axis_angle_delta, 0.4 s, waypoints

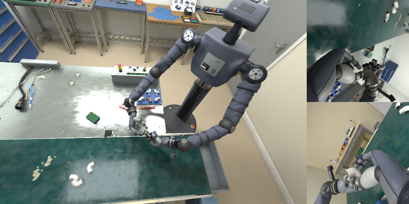R 667 -44 280, -18 98 8, 96 19 -21, 21, tips 15 27 124, 24 64 125, 6 64 125, -10 40 63, -21 39 57. L 659 -15 253, 9 -99 12, -46 7 89, 0, tips 15 -36 124, 16 -58 126, 7 -44 74, -10 -40 65, -21 -39 59. Base. Camera 899 121 1011, -48 -30 -83, -67 73 13

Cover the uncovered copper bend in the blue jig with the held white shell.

right position: 0.1 -3.4 -0.1; rotation: -0.54 -0.79 0.27 1.9; gripper: 1.8; thumb: 0.0 0.3 -0.1; index: 0.0 -0.2 0.0; middle: 0.0 -0.1 -0.1; ring: 0.0 0.0 0.0; little: -0.1 0.0 0.1
left position: -0.5 3.5 -0.3; rotation: 0.65 -0.26 -0.71 2.0; gripper: 0.4; thumb: -0.1 0.3 0.0; index: -0.1 -0.3 0.0; middle: 0.0 0.0 0.0; ring: 0.0 0.0 0.1; little: 0.0 0.0 0.0
base: 0.0 0.0 0.0
